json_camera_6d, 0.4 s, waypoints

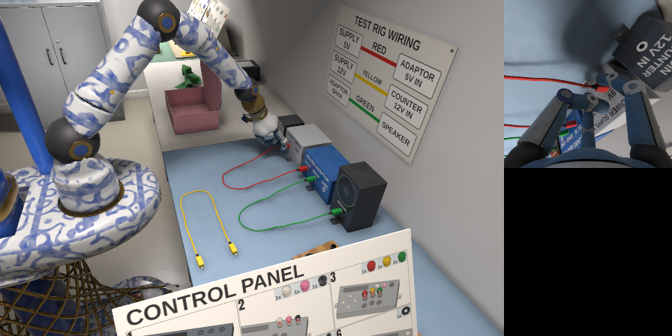R 87 -76 1150, 41 63 66, 85 -52 -3, 31, tips 0 24 114, 20 12 147, -19 12 146. Base. Camera 669, 4 -80 -60
{"arm": {"position": [0.087, -0.076, 1.150], "rotation": [-0.321, -0.574, 0.753, 0.854, -0.519, -0.031], "gripper": 0.031, "thumb": [0.000, 0.024, 0.114], "index": [0.020, 0.012, 0.147], "middle": [-0.019, 0.012, 0.146]}, "base": [0.000, 0.000, 0.000]}

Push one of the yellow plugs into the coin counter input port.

{"arm": {"position": [0.054, -0.092, 1.086], "rotation": [-0.181, -0.593, 0.785, 0.889, -0.439, -0.127], "gripper": 0.031, "thumb": [0.000, 0.024, 0.114], "index": [0.020, 0.012, 0.147], "middle": [-0.019, 0.012, 0.146]}, "base": [0.001, 0.000, -0.001]}
